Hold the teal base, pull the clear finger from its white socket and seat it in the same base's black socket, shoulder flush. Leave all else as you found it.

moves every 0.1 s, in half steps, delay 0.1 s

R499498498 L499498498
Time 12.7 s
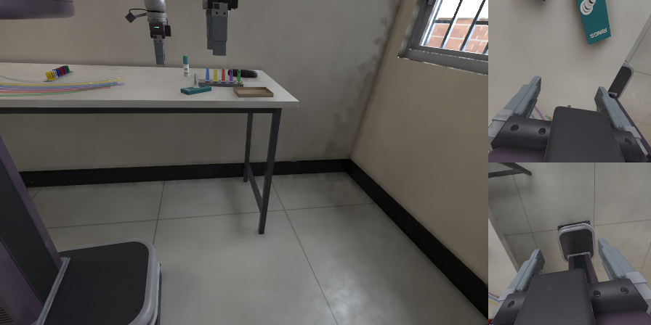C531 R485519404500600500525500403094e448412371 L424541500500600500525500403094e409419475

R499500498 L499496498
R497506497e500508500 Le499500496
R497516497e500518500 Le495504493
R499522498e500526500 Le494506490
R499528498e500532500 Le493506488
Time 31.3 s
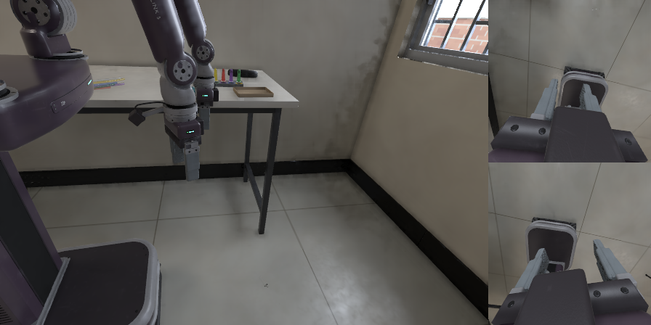C531 R470582371500600500556500417078e446460357 L472582442499600501524501403040e441462435

R499516498e502518499 L498516501e500518500
R500516500e500518500 L497516499e500518500
R498518501e501520502 L499516498e500518500
R497516499e500518500 L499516498e500518500
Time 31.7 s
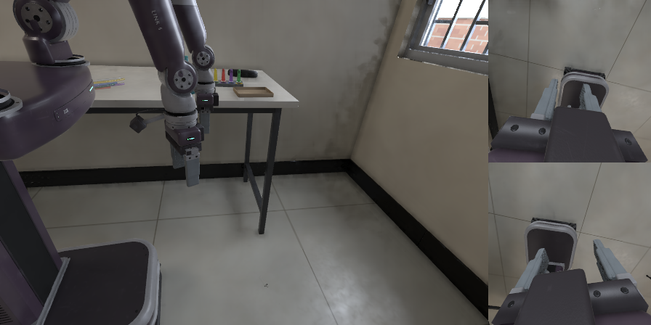C531 R470586372500600500556500417078e446463357 L473585442499600501524501403040e441465435

R497518499e502520499 L498518501e501520502
R499518498e502520499 L498516501e501520502
R500516500e500518500 L499514498e500518500
R498516501e500518500 L499516498e502520499
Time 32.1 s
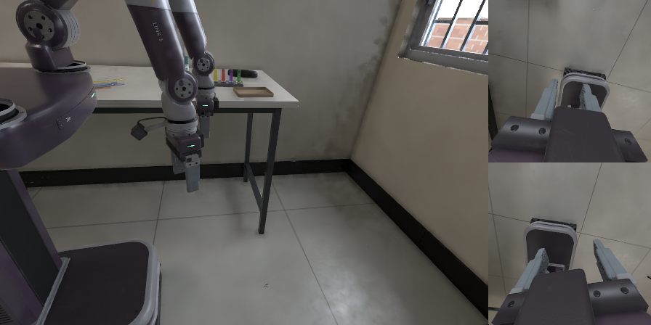C531 R470590371500600500556500417078e446468357 L473589442499600501524501403040e441469435

R498516501e500518500 L497518499e501520502
R499516498e500518500 L498516501e501518502
R499514498e500516500 L498514501e500516500
R497514499e500516500 L499514498e500516500
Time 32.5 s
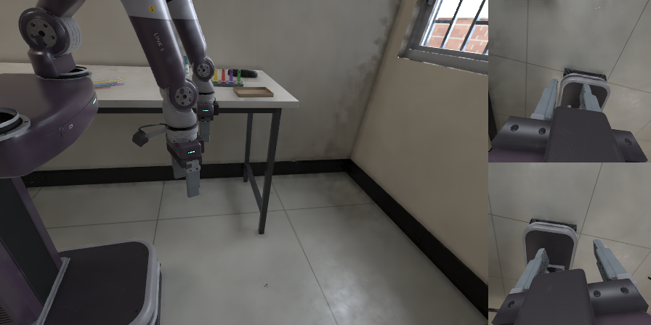C531 R470593371500600500556500417078e445471357 L473593442499600501524501403040e441473435

R498518501e503520501 L499518498e502520499
R500518500e503520501 L499518498e501520502
R500516500e500518500 L498514501e500518500
R497514499e499516498 L498512501e498516501
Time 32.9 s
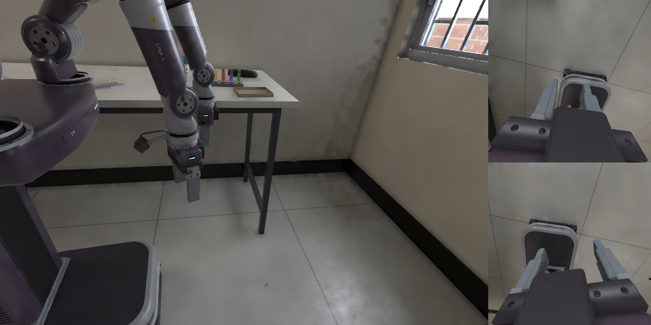C531 R470597372500600500556500417078e446475357 L473597442499600501524501403040e441477435

R497518499e500518500 L497518499e501520502
R499518498e502520499 L499518498e503520501
R500516500e502518499 L500516500e501518502
R500514500e500516500 L498514501e500518500
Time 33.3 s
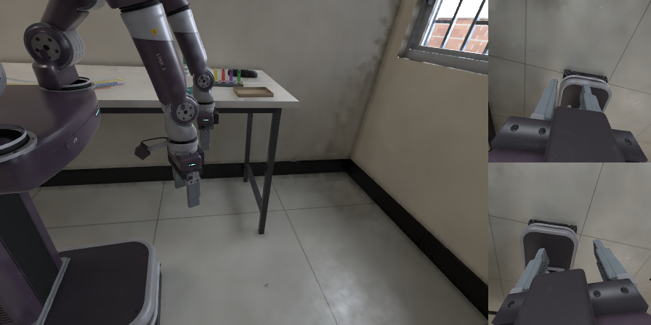C531 R470601371500600500556500417078e446479357 L473601442499600501524501403040e441481435

R497518499e501518502 L497518499e501520502
R497518499e503518501 L499518498e502520499
R498516501e500518500 L499516498e500518500
R498514501e499516498 L498514501e500516500
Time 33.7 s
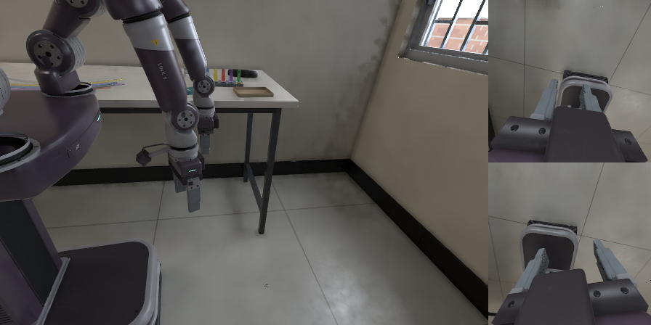C531 R470605371500600500556500417078e446483357 L473605442499600501524501403040e441485435

R499514498e500516500 L498514501e501516502
R499514498e502516499 L500514500e501516502
R500514500e500516500 L499514498e500516500
R498514501e500516500 L497514499e500516500
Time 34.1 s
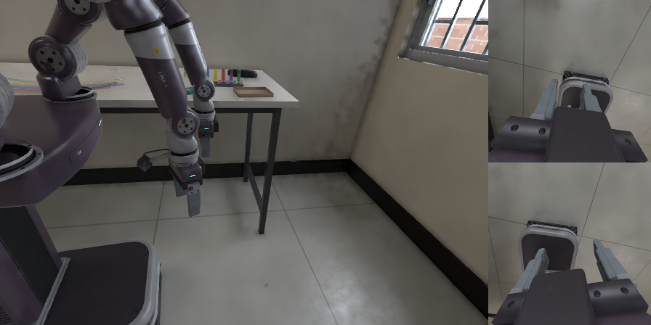C531 R470608371500600500556500417078e446486357 L473608442499600501524501403040e441488435

R497514499e500516500 L497514499e500516500
R499514498e502516499 L500514500e500516500
R500514500e502516499 L500514500e500516500
R498516501e500518500 L500514500e500516500
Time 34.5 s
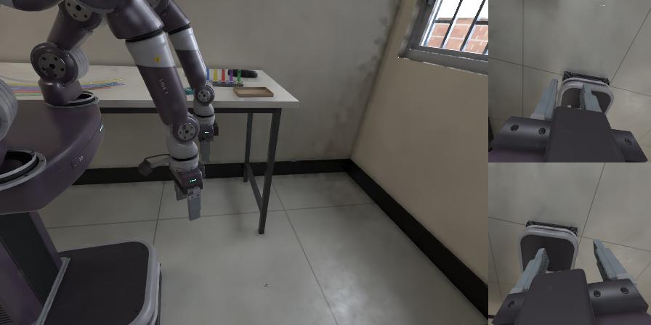C531 R470612371500600500556500417078e446490357 L473612442499600501524501403040e441492435

R498514501e500518500 L497514499e500516500
R499514498e500516500 L497514499e500516500
R499514498e502516499 L499514498e500516500
R497514499e502516499 L500514500e500516500
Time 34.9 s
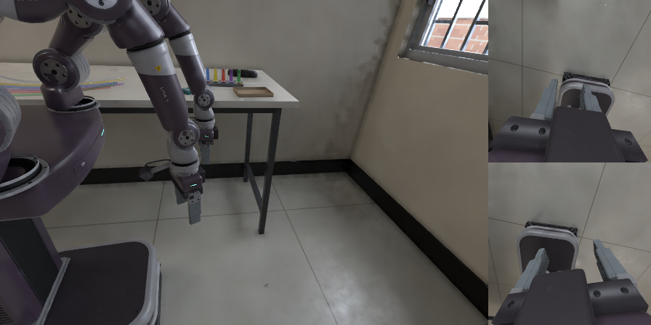C531 R470615371500600500556500417078e445493357 L472615442499600501524501403040e441495435

R498514501e500516500 L500514500e501516502
R500514500e500516500 L498514501e501516502
R500514500e502516499 L497514499e500516500
R499514498e502516499 L497512499e500516500
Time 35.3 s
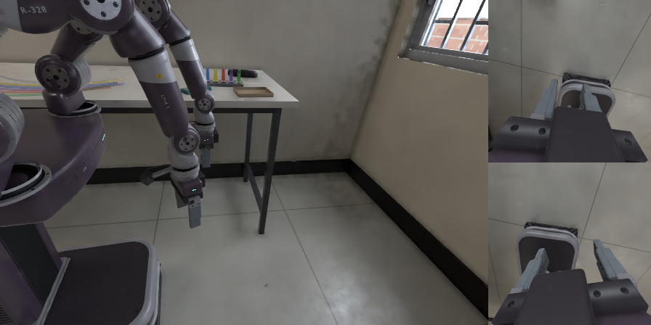C531 R470619371500600500556500417078e445497357 L472618442499600501524501403040e441498435

R497514499e500516500 L500512500e500516500
R498516501e503518501 L500516500e503518501
R500512500e500516500 L499514498e503516501
R500512500e500514500 L499512498e500514500
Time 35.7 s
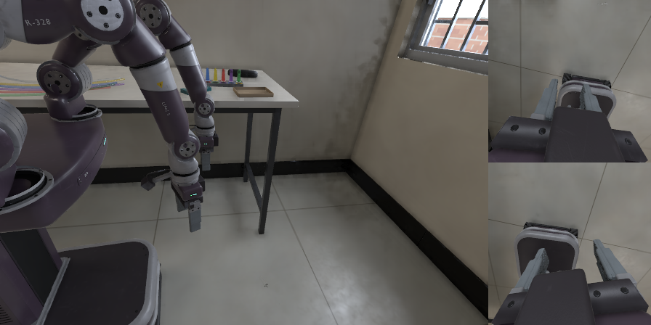C531 R470622372500600500556500417078e446500357 L473622442499600501524501403040e441502435

R499512498e500514500 L497512499e498516501
R497516499e503518501 L498516501e501518502
R498512501e500514500 L500512500e501516502
R498512501e500514500 L500510500e500514500
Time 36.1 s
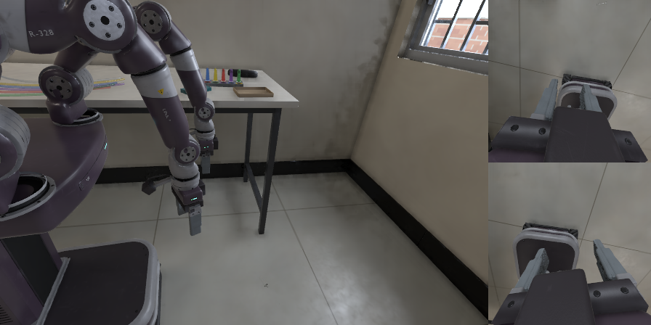C531 R470625371500600500556500417078e446503357 L472625442499600501524501403040e441505435

R499516498e502518499 L497514499e501516502
R499516498e502518499 L497516499e503518501
R500514500e500516500 L500514500e501516502
R500512500e500514500 L500512500e500516500
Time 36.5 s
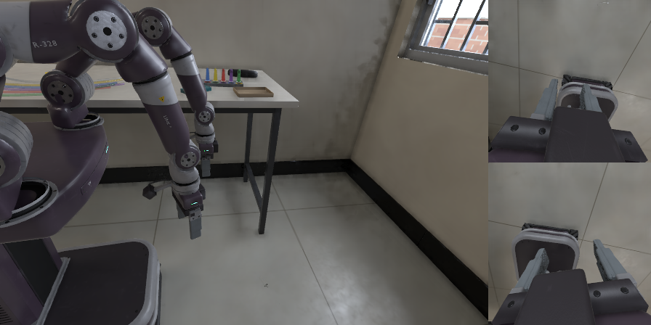C531 R470629371500600500556500417078e446506357 L472628442499600501524501403040e441508435

R498512501e500514500 L498512501e500516500
R498514501e503516501 L497514499e500516500
R499514498e503516501 L499514498e502516499
R499510498e499512498 L500510500e500514500
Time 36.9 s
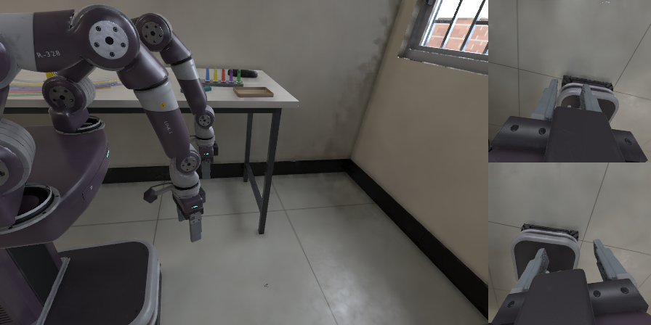C531 R470632372500600500556500417078e446510357 L472631442499600501524501403040e441511435

R499512498e500514500 L500512500e500514500
R498514501e500516500 L497512499e500516500
R498516501e500518500 L499514498e502516499
R500512500e500514500 L500514500e501516502
